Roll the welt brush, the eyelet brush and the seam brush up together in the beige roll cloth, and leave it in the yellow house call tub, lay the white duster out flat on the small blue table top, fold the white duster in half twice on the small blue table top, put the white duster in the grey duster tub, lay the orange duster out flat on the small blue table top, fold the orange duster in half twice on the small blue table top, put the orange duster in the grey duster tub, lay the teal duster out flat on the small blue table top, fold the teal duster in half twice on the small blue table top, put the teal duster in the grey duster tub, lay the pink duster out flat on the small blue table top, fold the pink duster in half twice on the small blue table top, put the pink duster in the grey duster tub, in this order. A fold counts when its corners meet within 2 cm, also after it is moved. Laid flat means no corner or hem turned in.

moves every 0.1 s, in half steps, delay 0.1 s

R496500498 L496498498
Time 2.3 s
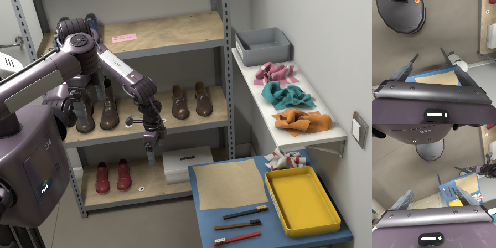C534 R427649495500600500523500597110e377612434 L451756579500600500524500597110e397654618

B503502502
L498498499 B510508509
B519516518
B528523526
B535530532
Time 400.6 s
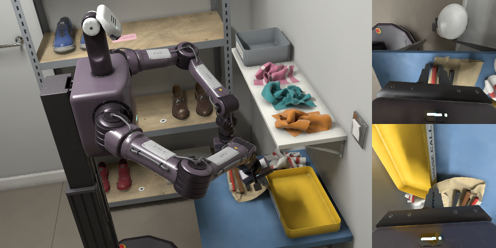C534 R551783558539586533411544489002e487696475 L520797607500600500600500504022e483694661

hold
L498498500500500500494
hold
L498498502498500500496
hold
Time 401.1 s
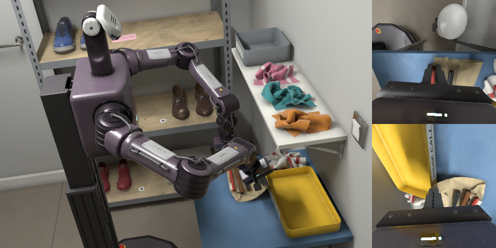C534 R551783558539586533411544489002e487696475 L520797606500600500600500504010e483694661

L498500502
L498500500500500500504
hold
hold
L498498502
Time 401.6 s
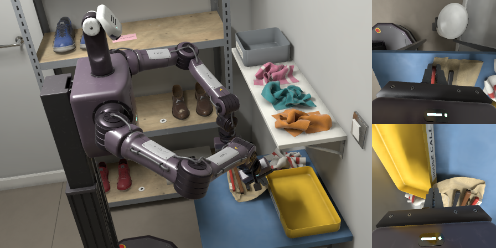C534 R551783558539586533411544489002e487696475 L520797606500600499600500504010e483694661

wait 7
L500498502
hold
hold
hold
L496494500
L496488500
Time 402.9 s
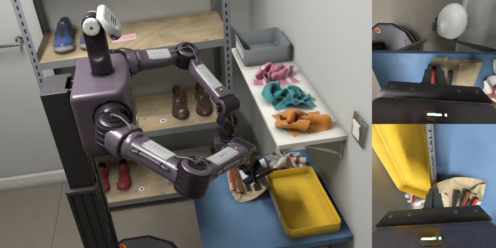C534 R551783558539586533411544489002e487696475 L520797607500600499600500504010e483694661

L496480500
L496476500e504484496
L502474500498498500500
L508474499494498497500
L514482498494498497500
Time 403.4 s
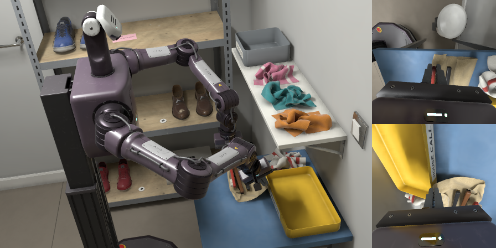C534 R551783558539586533411544489002e487696475 L521791606501600498600499505010e482690663

L522492499496496496500
L527498495499494494500
L527500495501494492500
L519504496501496494500
L508508499
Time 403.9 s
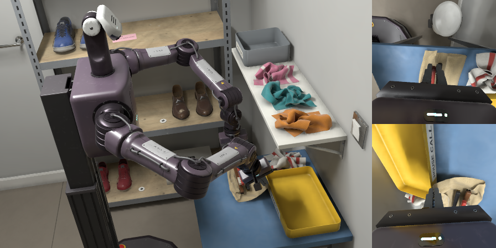C534 R551783558539586533411544489002e487696475 L528790605506600497599494509010e483690661

L502514500
L500518502
L498516502
L498510502
L500504502
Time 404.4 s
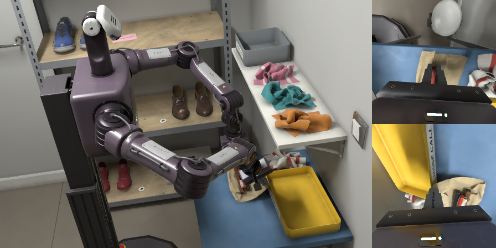C534 R551783558539586533411544489002e487696475 L529794605506600496599494509010e483693660

L498502502
hold
L498500502
hold
hold
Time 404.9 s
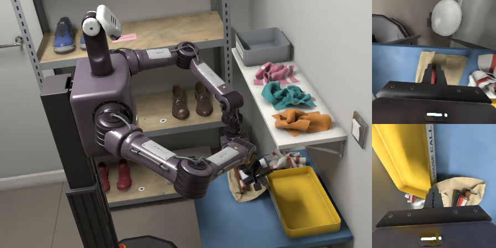C534 R551783558539586533411544489002e487696475 L529795605506600496599494509010e483693660

L498500502502500500490
hold
L498500502500500500510
L498500502500500500503
L498500502502500500506
hold
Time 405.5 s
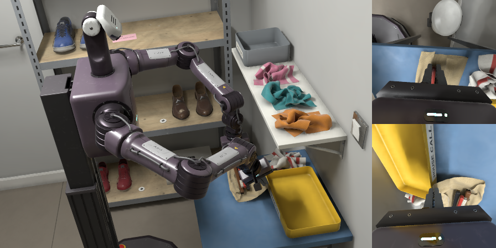C534 R551783558539586533411544489002e487696475 L529795605506600496599495509012e483693659

hold
L498498502500500500497
L498494502
L498488504
L496482504
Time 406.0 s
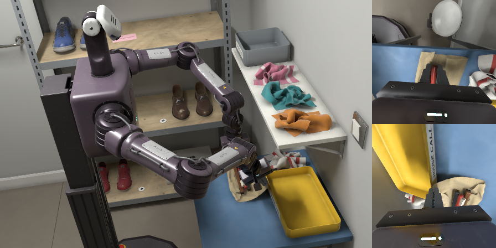C534 R551783558539586533411544489002e487696475 L529794605506600497599495509017e483692660

L496478504
L496476504500500500506
L484472496502500502500
L469468488504500504505
L462470483503502506500
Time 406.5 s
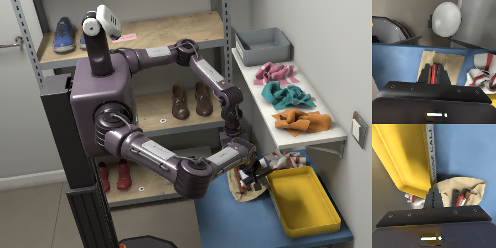C534 R551783558539586533411544489002e487696475 L526788605504600498599496509028e483689661

L462476483505502507500e506484487
L473484489503500506500
L488492497
hold
hold
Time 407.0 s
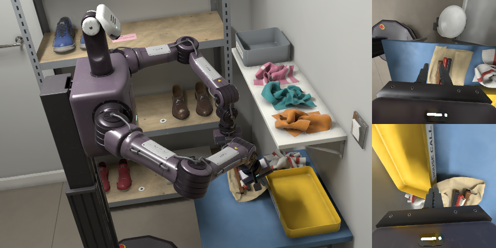C534 R551783558539586533411544489002e487695475 L520784602500600500600500509028e484687659

hold
L498498500500504498500
L496500496500510498503
L497500494500516500500
L497500492500522500500
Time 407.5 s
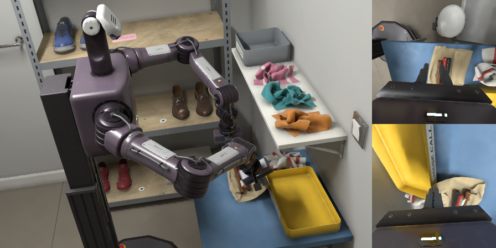C534 R551783558539586533411544489002e487695475 L520784601500600500600500503028e484687659

L499500488500528500500
L498502486500534500500
L498502486500536500500
L498500486500536500500
L498500484500536500500
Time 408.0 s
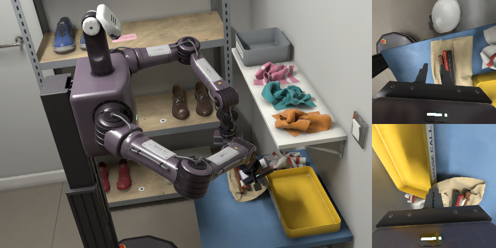C534 R551783558539586533411544489002e487695475 L520784597500600500596500474031e486685655

L498502486500536500503
L500502486500536500500
L500500486500534500500
L498500486500534500500e509488479
L497502488498536500500
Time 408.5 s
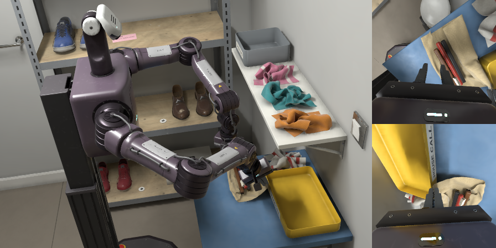C534 R551783558539586533411544489002e487696475 L521785593500600501582500443034e487683650

L499502488498536500500
R498496502 L500502486500536500500
L499504488500536498500
L499504490500536498503
L499504490500536500500
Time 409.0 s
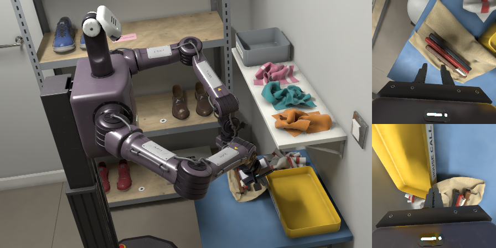C534 R551783558539586533411544489002e487696475 L521786589500600500557500418034e488682645

L499506490500536500500
L499508490500536500500
L499508490500536500500
L499508490500536500500
L499510494500534500500
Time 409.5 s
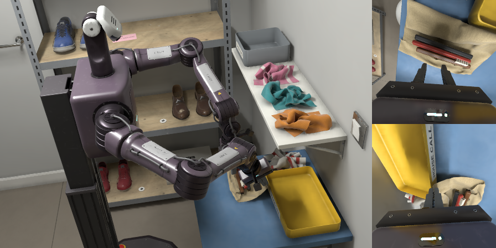C534 R551783558539586533411544489002e487696475 L521788586500600501525500403037e489681640

L499512494498526500500
L498514496498518500500
L498516498500510500500
L498518498e502508482
L498518500
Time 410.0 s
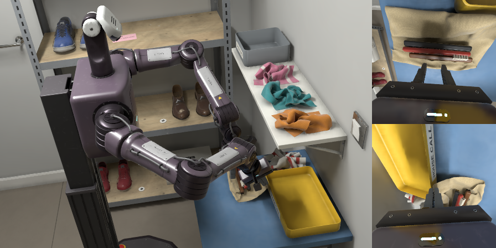C534 R551783558539586533411544489002e487696475 L522793584500600500506500400037e489682637

L498518502
L496516502
L498512502
hold
hold
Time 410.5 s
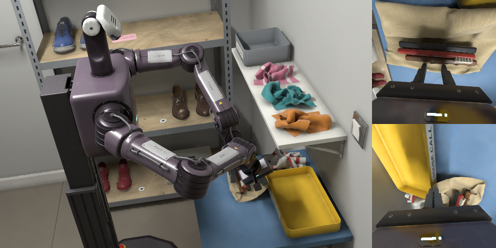C534 R551783558539586533411544489002e487696475 L522797584500600500507500400037e489685636

L498498502
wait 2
L498502502
L498504502
L498504502
L498502502
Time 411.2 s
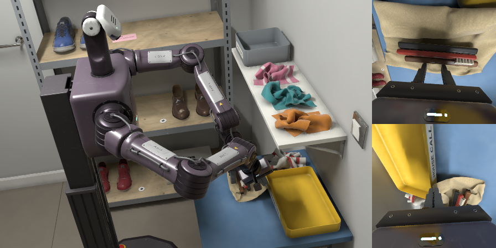C534 R551783558539586533411544489002e487696475 L522798584500600500507500400037e489685636

L496502502
L496504502500500500493
hold
L496502502
L496502502500500500504
L498502502500500500510
hold
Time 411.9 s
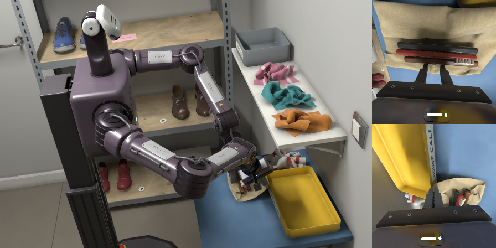C534 R551783558539586533411544489002e487696475 L522798584500600500507500400030e489685636

L496502504500500500494
L496502502500500500490
L496502502500500500490
L496502502500500500490
hold
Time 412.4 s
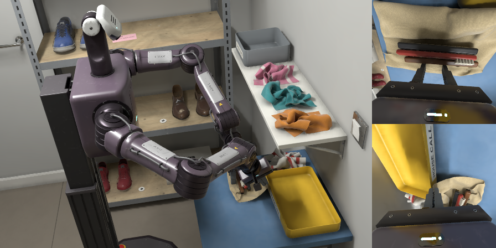C534 R551783558539586533411544489002e487696475 L522798584501600500507500400039e489685636

L496502502500500500491
hold
hold
hold
hold
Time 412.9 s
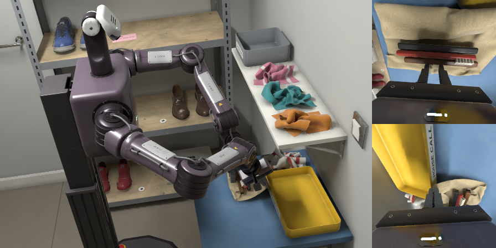C534 R551783558539586533411544489002e487696475 L522798584501600500507500400023e489685636

L498502502500500500495
hold
L496504504500500502494
hold
L496502502500500500493
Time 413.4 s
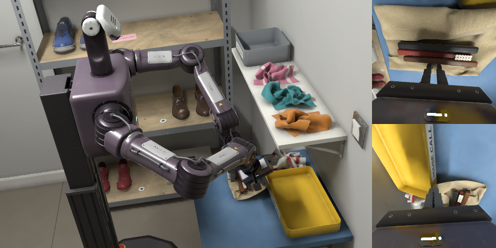C534 R551783558539586533411544489002e487696475 L522798584500600500507500400013e489686636

L496502502500500500494
hold
hold
hold
hold
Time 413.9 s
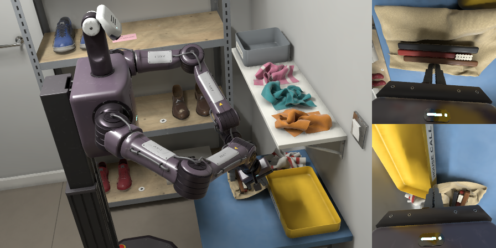C534 R551783558539586533411544489002e487696475 L522798584500600500507500400007e489686636

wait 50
L494500501
L492494501
L490488501
L492482501500500500495
L494478501
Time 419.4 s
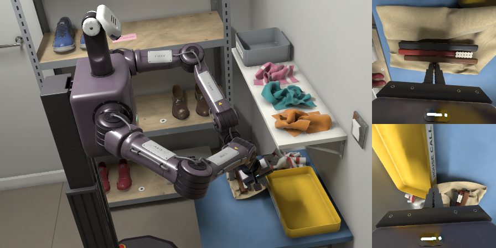C534 R551783558539586533411544489002e487696475 L521797584500600500507500400004e489684637

L496476502
L496480502
L496484502
L498490502
hold
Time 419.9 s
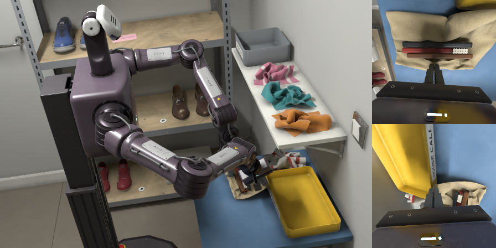C534 R551783558539586533411544489002e487696475 L520792584500600500507500400002e489681638

hold
hold
hold
L500490502
L502482502500498498500
L506478503500498496500
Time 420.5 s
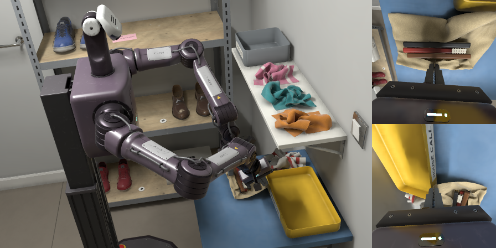C534 R551783558539586533411544489002e487696475 L521790584501600500507500400002e489680639

L508478503499498494500
L514484504499496492500
L518494504501496492500
L522500505501496490500
L522502505501496490500
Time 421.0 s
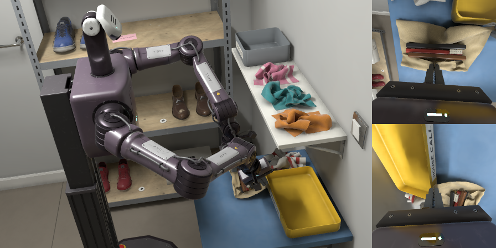C534 R551783558539586533411544489002e487696475 L525787584508600501510500401002e489679639

L520504504501496494500
L518506504
L518512504
L516516504
L512514503
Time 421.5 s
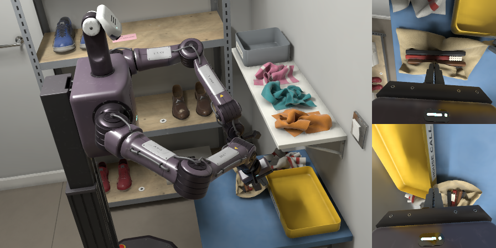C534 R551783558539586533411544489002e487696475 L531790585510599501512500401002e489681637

L508510503
L504506502
hold
hold
hold
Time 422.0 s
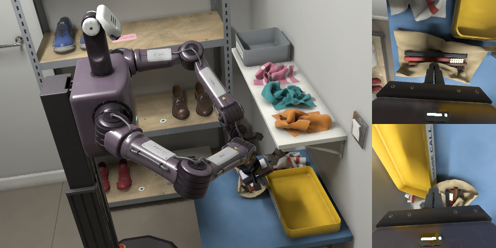C534 R551783558539586533411544489002e487696475 L532792585510599501512500401002e489682636

hold
hold
hold
L488496501498500502500
R498500500 L480494498498500504500
R498502500498502500500 L474492499499500506500
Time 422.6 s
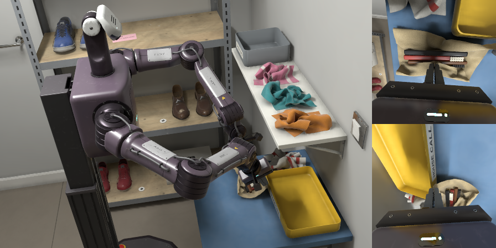C534 R551783558539586533411544489002e487696475 L530791585509600500512499401002e489682637

R498504500498502502500 L468494498499500508500
R498504500 L466496498499500506500
R498504500498500502500 L468500498500500504500
R496506500 L470504496500500504500
R496506500496502502500 L470506496500500504500
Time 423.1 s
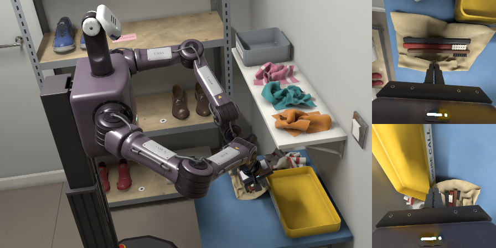C534 R551785558538587531410542489002e488696476 L522791584504600500512500401002e489682639

R496506500496502504500 L470506498500500504500e502498498
R496506502496502504500 L468508498e500504500
R494508499496502504500 L468506496500500504500e502508500
R494508499496502504500 L466506498e502504500
R494508499 L468506498500500504500e500506500
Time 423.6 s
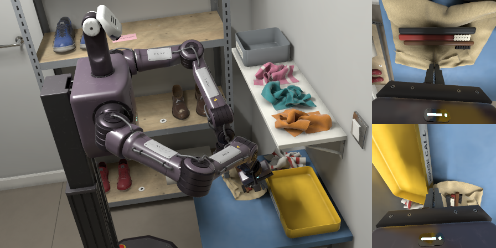C534 R550787557535590527408539489002e489697479 L514793583500600500512500401002e489682640

R490508499496500504500 L466506498500500504500
R488508497496502504500 L462504496500500504500
R488508497498502504500 L460504495500500504500
R484512496498500504500 L460504495499500506500
R482510496496500504500 L460504495499500506500
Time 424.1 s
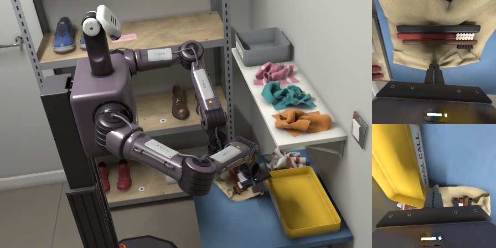C534 R547791556532592524407535489002e490698480 L505795581496600499512500401002e489684641

R482510496496502504500 L460504495500500504500
R484508496498502504500 L462504498500500504500
R484508498498500504500 L468504498499500506500
R488506499498500504500 L472502497
R492504499 L478502499
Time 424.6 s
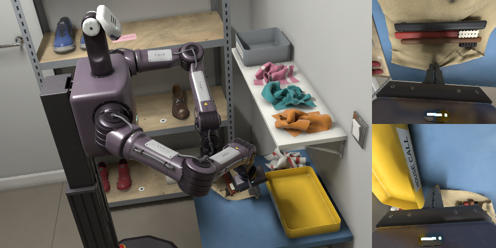C534 R543793555528594521406531488002e490698480 L496796580492600499511500401002e489686641

R494502499 L486502500500500502500
R496500500498502500500 L492500501
R498498500
hold
hold
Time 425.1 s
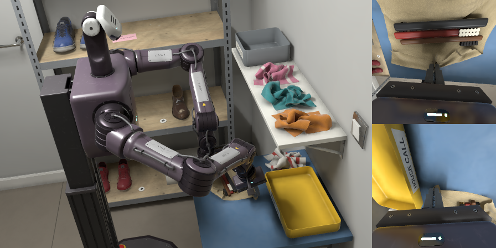C534 R542794555527594520405530489002e490699480 L494796579492600499511500401002e489687641

R500502500500500498500 L498504504500500496500
R498508500 L498506504501500492500
R498512500500500498500 L500508504501498490500
R500510500500500498510 L499510506501498490510
R500504500500500498505 L499508506501500494507
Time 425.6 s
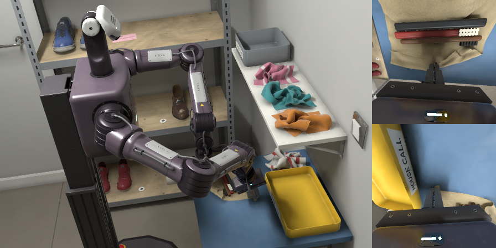C534 R542796555528594521406531489002e490700480 L494797579499600499512499401002e489687641

hold
hold
L500504502500500498496
hold
R496498502500500500505 L498500502502500500509
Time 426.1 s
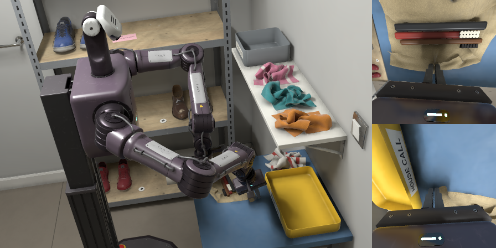C534 R543797554529594521406531489004e489700480 L494798580500600499512499401006e489687641

hold
L500500502500500500500
hold
L498500502
hold
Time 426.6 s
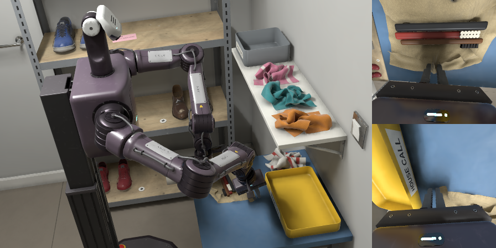C534 R542797555529594521406531489007e489700480 L495798580500600500512500401015e489687641

R498498502500500500503 L498500500500500500507
hold
R500498502500500500504 L498500502500500500508
hold
R498498502500500500503 L498500502500500500506
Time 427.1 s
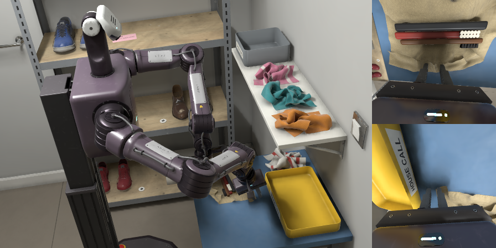C534 R543797555528594521406531489014e489700480 L495798580499600500512500401030e489687641

hold
R496498500 L498498502
R496488498500500502500 L498488502500498500500
R496476496500500504500 L500478504500494500500
R496466496499500508500e506478501 L499468506500490498500
